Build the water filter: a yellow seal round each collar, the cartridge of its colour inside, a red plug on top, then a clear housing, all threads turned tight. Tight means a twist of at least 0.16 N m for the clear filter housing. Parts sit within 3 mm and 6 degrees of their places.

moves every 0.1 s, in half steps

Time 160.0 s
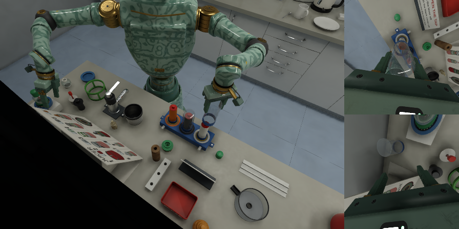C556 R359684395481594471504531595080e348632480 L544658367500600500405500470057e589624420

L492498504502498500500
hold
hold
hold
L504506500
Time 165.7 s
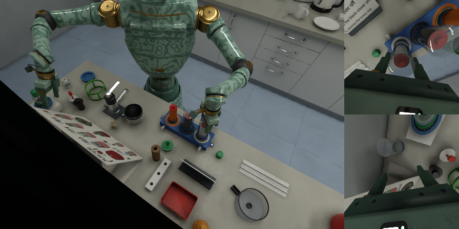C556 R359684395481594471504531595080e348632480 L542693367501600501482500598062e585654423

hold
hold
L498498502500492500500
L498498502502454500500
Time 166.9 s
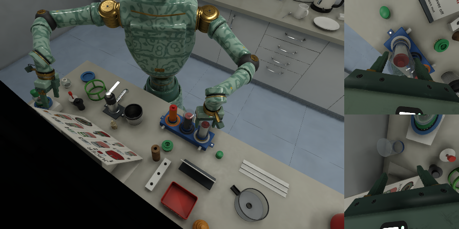C556 R359684395481594471504531595080e348632480 L542693367500600500401500484068e589645422

L500500502502390500500e504488500
L498500502502392502500
L500500500504390502500
L500498500504390500500
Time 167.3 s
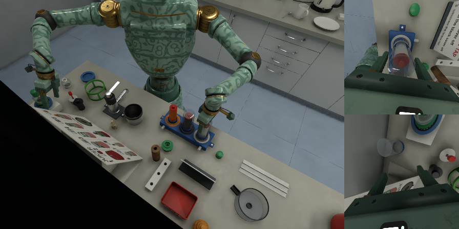C556 R359684396481594471504531595080e348632480 L542693367499600500443500418068e590642422

L500498500504390500500
L500498502502390500500
L500498502502392500500
L498498502504392500500
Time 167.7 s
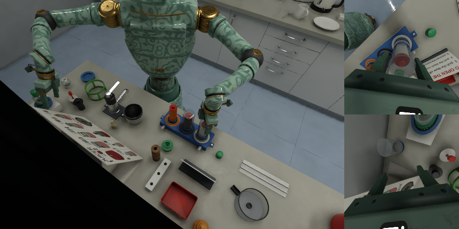C556 R359684395481594471504531595080e348632480 L542693367500600500522500402068e590638422

L498500500504392502500
L500500500502390502500
L502498502502392500500
L500498502504392500500
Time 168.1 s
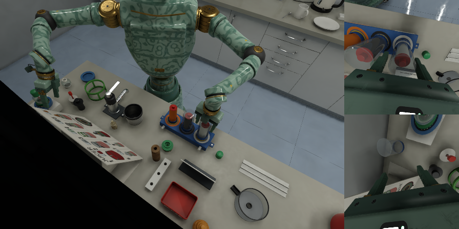C556 R359684395481594471504531595080e348632480 L542693367500600499585500448068e591634421

L498500502504390500500
L498500500502390500500
L500498500502390502500
L500498502504392502500
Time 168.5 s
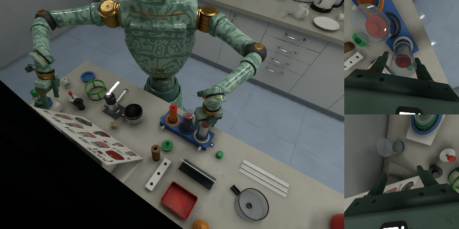C556 R359684395481594471504531595080e348632480 L542693367500600500596500527068e590630421

L500498502504392500500
L498500500502392500500
L500498500502390500500
L500498502502390500500
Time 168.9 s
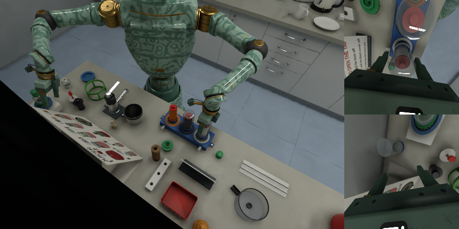C556 R359684395481594471504531595080e348632480 L542693367501600500547500588068e589625420

L500500502502398500500
L500500502502436502500
L500498500
hold
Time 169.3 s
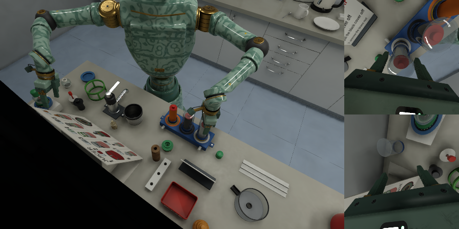C556 R359684395481594471504531595080e348632480 L542693367500600500500500600068e589623420

hold
hold
L500500502500500500479
hold
hold
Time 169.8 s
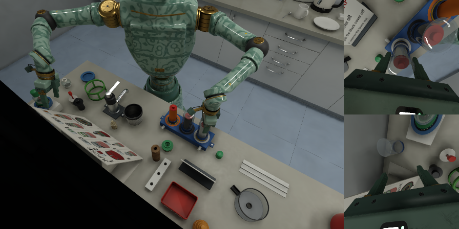C556 R359684395481594471504531595080e348632480 L542693367500600500500500600056e589623420

hold
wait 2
L500498502498546498500
L500498502498590498500
L502498500496608500500
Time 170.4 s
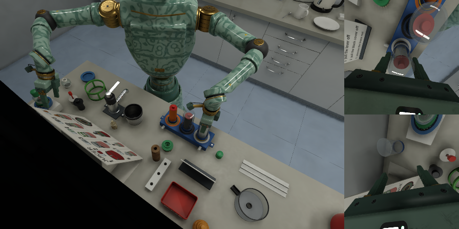C556 R359684395481594471504531595080e348632480 L542693368500600501541499591056e589625420

L502498498494608500500
L500498496494610500500
L500498496492610502500
L500498494492610502500
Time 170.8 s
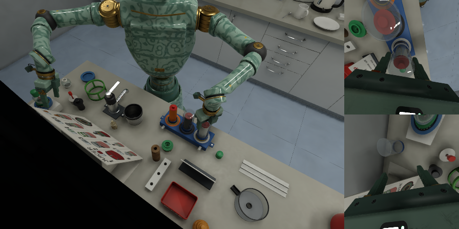C556 R359684396481594471504531595080e348632480 L542693368501600503591498542056e589629420

L498498494492610504500
L496498492492608506500
L496498492492608506500
L494498494494610506500
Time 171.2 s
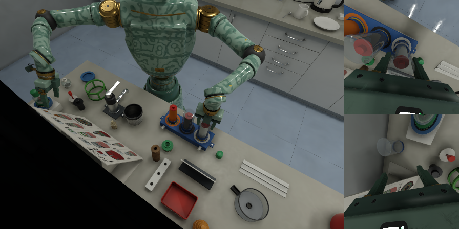C556 R359684396481594470504531595080e348632480 L543693368502600501593498464056e590633421

L494498494496610506500
L492498494496608506500
L490498496496610506500
L490498496496610506500
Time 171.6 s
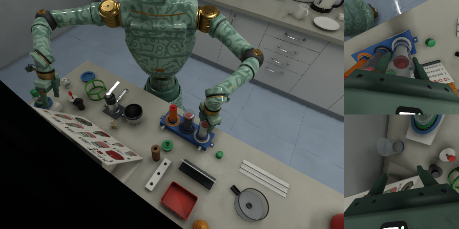C556 R359684395481594471504531595080e348632480 L543693367502600501528500404056e590638421

L490498498496610504500
L490498498496610504500
L490498500496610504500
L490498502496610504500
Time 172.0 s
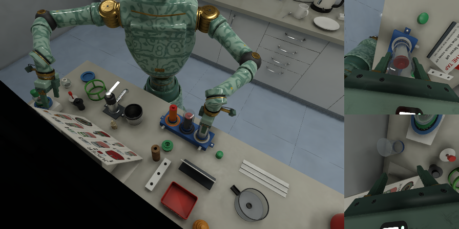C556 R359684395481594471504531595080e348632480 L543693367502600501449502414056e589642421

L490498502496610504500
L490498504496610506500
L492498504496610506500
L492498506496610506500
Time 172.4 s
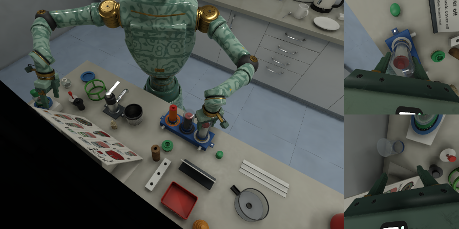C556 R359684395481594471504531595080e348632480 L542694366503600502403503478056e587646421

L494498506496608506500
L496498506496610506500
L498498506496610508500
L498498506496610506500
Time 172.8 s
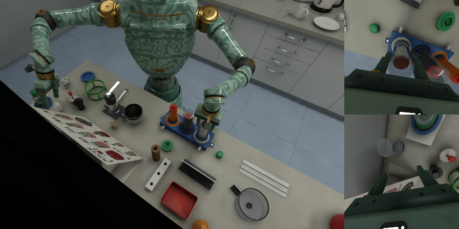C556 R359684395481594471504531595080e348632480 L541694366503600500417502556056e586650422

L500498506498610506500
L502498506498608506500
L504498504498602504500
L506498504498566504500
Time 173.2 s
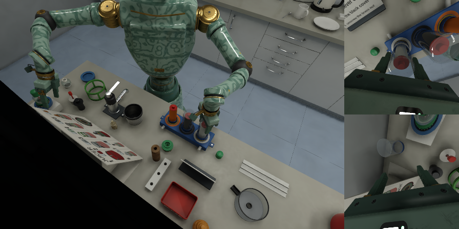C556 R359684395481594471504531595080e348632480 L541694367502600500472500596056e584655422

hold
hold
hold
L504498502
L500498502500500502513
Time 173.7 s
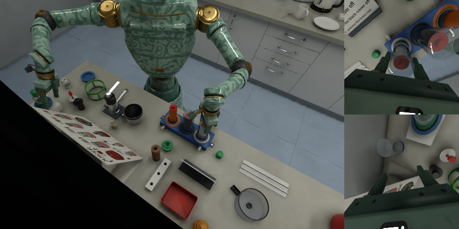C556 R359684395481594471504531595080e348632480 L541694367502600500482500598057e584655423

hold
hold
L500498500500498502500
L500498500500492502500
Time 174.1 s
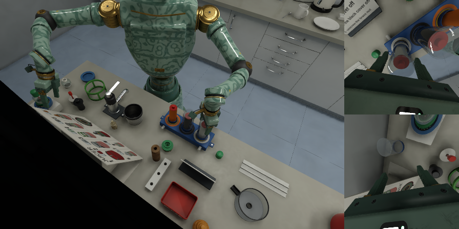C556 R359684395481594471504531595080e348632480 L541694367501600500482500598069e584655423

L500498500500456502500
L500500500502418500500
L500500500502398500500
L498498502502396500500
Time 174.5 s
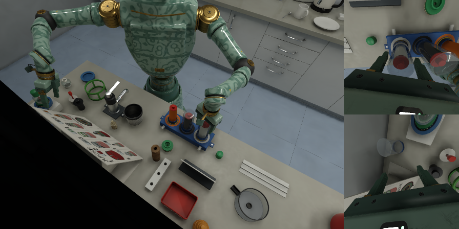C556 R359684395481594471504531595080e348632480 L541694367500600500429500571069e586652422

L498498502502396500500
L500498500502394500500
L500498500502394502500
L498498502502394502500
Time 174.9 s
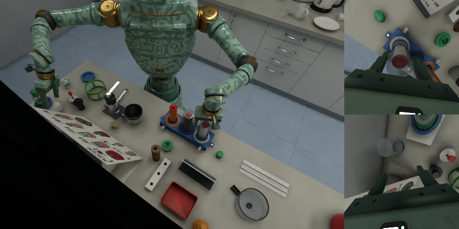C556 R359684395481594471504531595080e348632480 L541694367500600500400500500069e588648422

L500498502504396500500
L500500502504396500500
L500500500502396500500
L500498500502396500500
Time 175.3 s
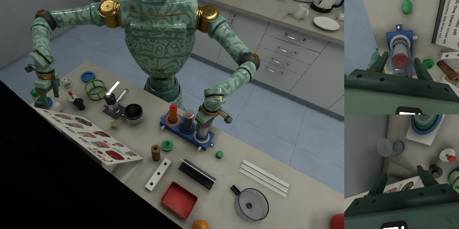C556 R359684395481594471504531595080e348632480 L541694367500600500429500430069e589643422

L500498502502394502500
L498498502502394502500
L500498500504396500500
L500498500504396500500
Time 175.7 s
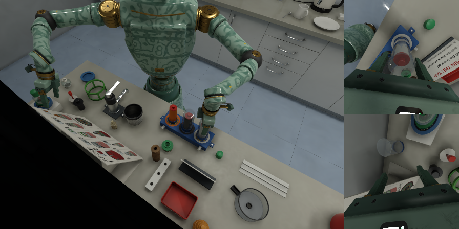C556 R359684395481594471504531595080e348632480 L541694367500600500499500400069e589639421

L500500500502394500500
L500500502502394500500
L500498502504394502500
L498498502504396502500
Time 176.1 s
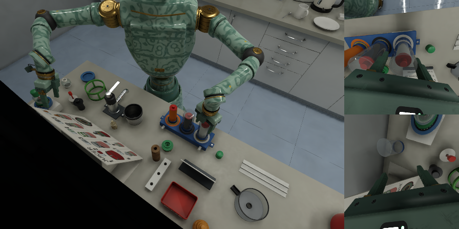C556 R359684395481594471504531595080e348632480 L541694367500600500570500428069e590636421

L498498500502396500500
L500498500502396500500
L500500502502394500500
L500500502504394502500
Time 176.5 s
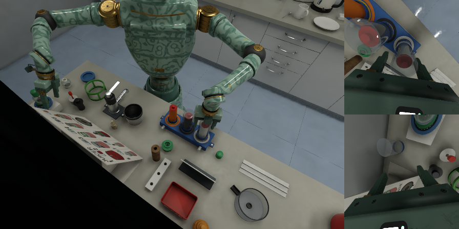C556 R359684395481594471504531595080e348632480 L541694367501600500600499498069e590632421

L498498502504396502500
L498498502502396500500
L498498502502394500500
L498498502502402502500
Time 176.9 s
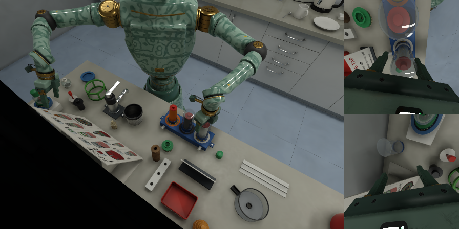C556 R359684395481594471504531595080e348632480 L541694367500600500573500569069e589628420

L500498500502438502500
hold
hold
L500500502500500500500
L500500502500500500479
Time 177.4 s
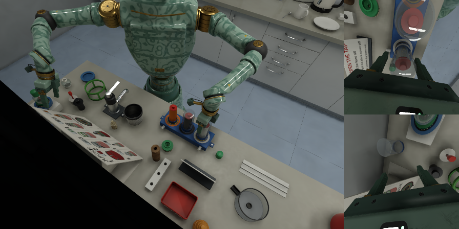C556 R359684395481594471504531595080e348632480 L541694367500600500559500581069e589626420

hold
L500498498
hold
hold
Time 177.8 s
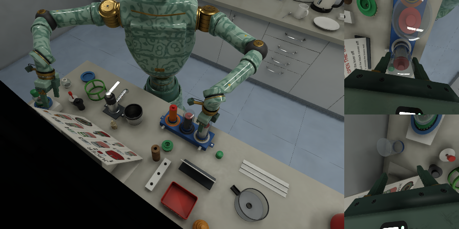C556 R359684396481594471504531595080e348632480 L541694368500600501559499581056e589626420

hold
L498498494496542500500
L500498494496584500500
L500498494494602500500
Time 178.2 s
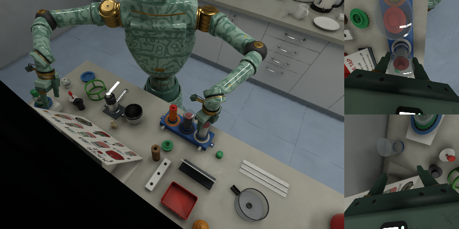C556 R359684396481594470504531595080e348632480 L542694368501600502585498553056e589628420

L498498492494604502500
L496498490494604502500
L494498490492604504500
L494498490492604504500
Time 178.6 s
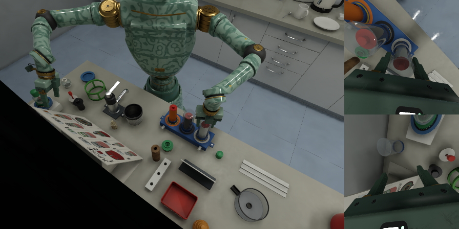C556 R359684396481594470504531595080e348632480 L543694369502600502599498490056e590632421

L492498490492606506500
L490498490494604506500
L488498492496604506500
L486498492496604506500
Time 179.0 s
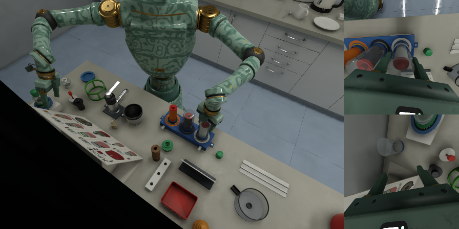C556 R359684396481594471504531595080e348632480 L543694368502600501565499424056e590636421

L484498494496604506500
L484498496496604504500
L484498496496604504500
L482498498496606504500
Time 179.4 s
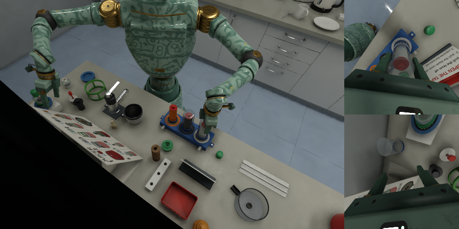C556 R359684395481594471504531595080e348632480 L544694367502600501486501401056e590640422

L482498500496606504500
L482498502496604504500
L484498504496604506500
L484498506496606506500
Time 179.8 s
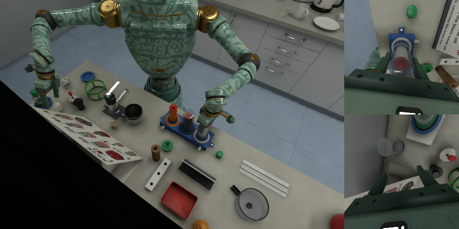C556 R359684395481594471504531595080e348632480 L543694366502600501422503438056e588643421

L486498506496606506500
L486498508496604506500
L488498508496600506500
L490498510496578506500
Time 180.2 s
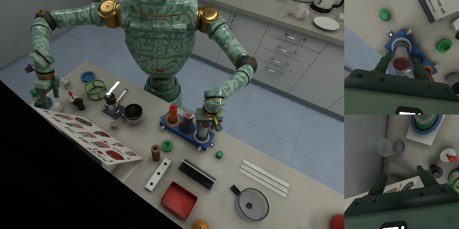C556 R359684395481594471504530595080e348632480 L542694366503600501400503506056e587647421

L492498510496554506500
L494498510498544506500
L494498510498542506500
L496498510498540506500
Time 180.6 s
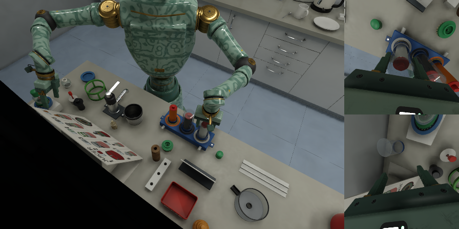C556 R359684395481594471504530595080e348632480 L541694366503600501407502537056e586649421

L496498510498540506500
L498498510498540506500
L498498510498540506500
L500498510500540506500
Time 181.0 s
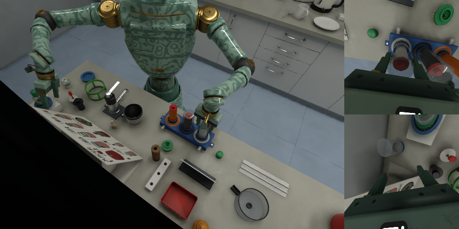C556 R359685395481594471504530595080e348632480 L541694366502600500421502562056e586651422

L500498510500540506500
L502498508500540506500
L502498508500540506500
L502498508500540504500
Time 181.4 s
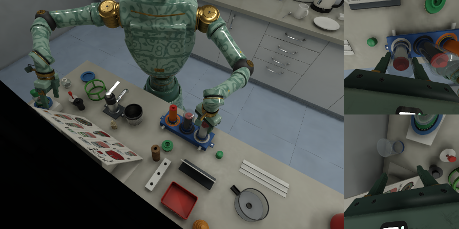C556 R359684395481594471504531595080e348632480 L541694366502600500442501581056e585652422

L504498508500540504500
L504498508500542504500
L504498506500542504500
L506498506500542504500
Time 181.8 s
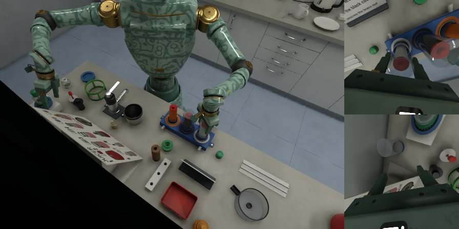C556 R359684395481594471504531595080e348632480 L541694367502600500467501594056e585654422

L506498506500538504500
L506498504500526502500
L502498502500500500500
hold
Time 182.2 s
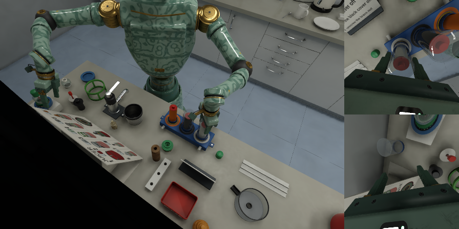C556 R359684395481594471504531595080e348632480 L541694367501600500478500597056e585655423

hold
hold
L502498502500498500490
L502498502500498500516
hold
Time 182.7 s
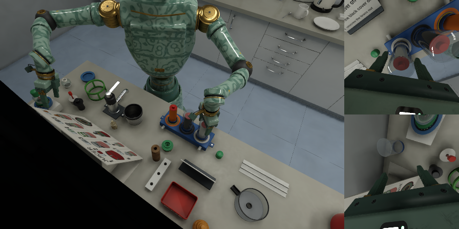C556 R359684395481594471504531595080e348632480 L541694367501600500476500597072e585655423

hold
hold
R486490488508496496500 L500474502
R471482473516492492500 L500446502
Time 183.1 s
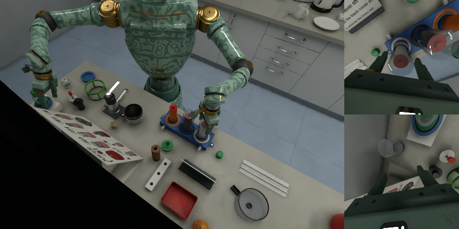C556 R357683394484595474503527596080e348632479 L541691367501600500476501597072e585653422

R459482459520490487500 L502434502498500500500
R451488451524488485500 L510436508496498500500
R451500451526488485500 L537444525488490500500
R455514455524488489500 L565454540480484501500
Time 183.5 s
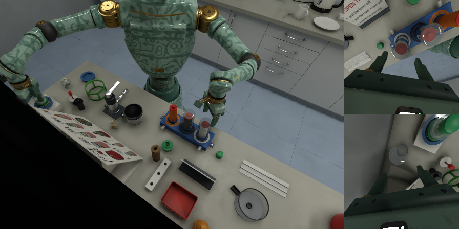C556 R346682383496600491497508600080e353635462 L546678370501600493471507596072e591645423

R465520467518490492500 L581478552476480499500
R475520481512494496500 L581504554476480499500
R486512490506498500500 L571524548478480499500
R494504496502500502500 L561534540480482497500
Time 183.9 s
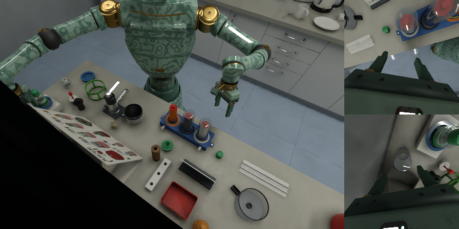C556 R342686380500600500493500600080e360636449 L560679380503597477460522589072e608646441

L547534533482486496500
L533526525486490496500
R500500502500500500500 L518514516494494498500
hold
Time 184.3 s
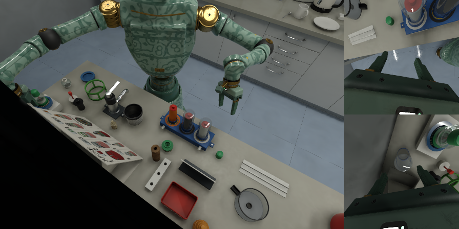C556 R342686380500600500493500600080e360636449 L568684385507594468453532582072e615646453

L500500500500500500500
R500498500
hold
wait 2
R490506506
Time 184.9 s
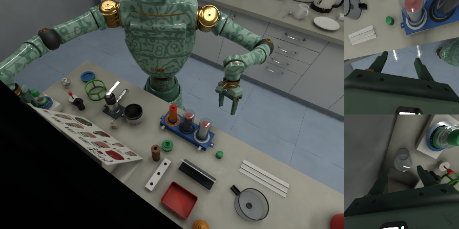C556 R342686379500600500493500600080e360636449 L568684385507594468453532582072e615646453

R482514510
R480526511
R484536508
R492544504
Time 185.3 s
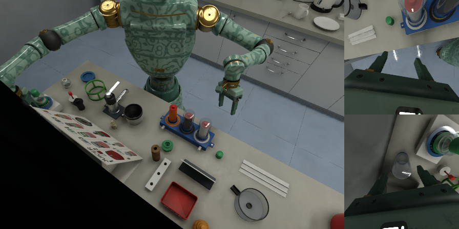C556 R338692381500600500493500600080e360638450 L568684385507594468453532583072e615646453

R496548502
R498544502
R500536502
R502528500
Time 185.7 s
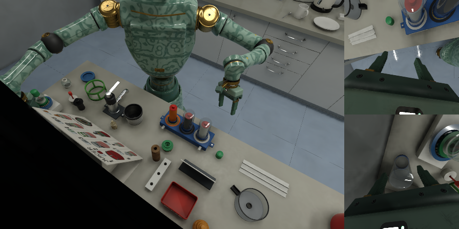C556 R338701382500600500493500600080e360642450 L568684385507594468453532583072e615646453

R500520500
R500512500
hold
hold
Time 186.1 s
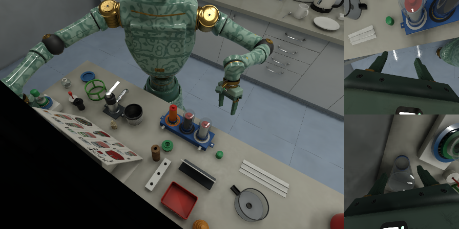C556 R338704382500600500493500600080e361644449 L568684385507594468453532583072e615646453

R500498502500500502468
hold
hold
hold
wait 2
